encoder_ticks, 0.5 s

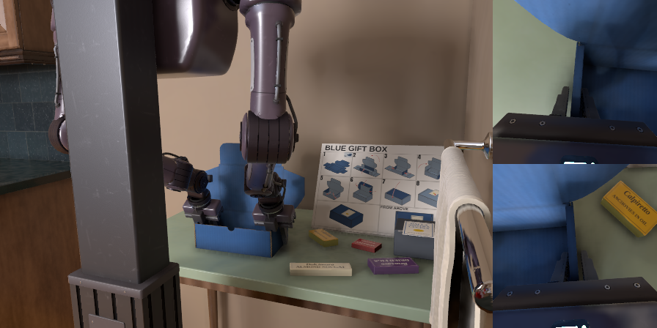R joints -13 2 -25 79 19 -39 6, 414 -113 804, 47 -1 -88, 3 -100 3, 20. L joints -13 3 -26 79 21 -39 10, 413 117 804, 47 3 -88, 3 -100 -2, 20. Torso joints 945. Base. Camera -649 -485 1226, 90 40 -17, 40 -92 -3
1900,2075,1769,2952,2263,1601,2118,20,1902,2084,1751,2951,2289,1601,2158,20,945,0,0,2048

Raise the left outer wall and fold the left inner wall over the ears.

1930,2066,1731,2889,2325,1625,2099,20,1936,2072,1717,2886,2344,1617,2140,20,943,0,0,2048
